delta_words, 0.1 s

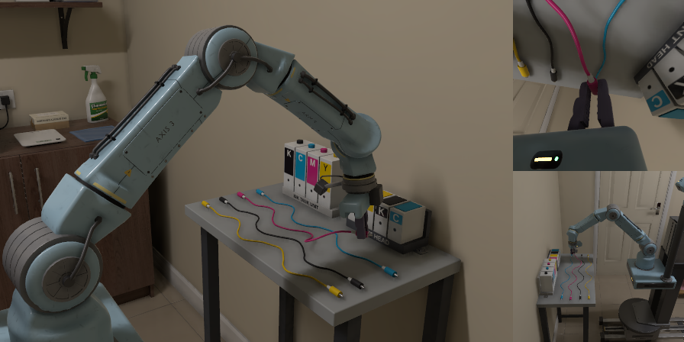R 221 450 960, 14 99 -6, 44 0 90, 11. Camera 525, 0 32 95, 100 0 0

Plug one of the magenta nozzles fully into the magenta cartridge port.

R left 5 up 6 away 24 ccw 10 close 11
